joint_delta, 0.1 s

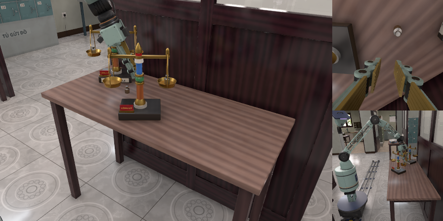R joints -9 43 90 -34 46 -79, 922 -2 883, 15 -38 -91, 93 37 0, 33. Torso joints 11. Base. Camera -106 -638 1365, 79 35 -50, 42 -91 2

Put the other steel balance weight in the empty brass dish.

R439527512379529658500 B500500500
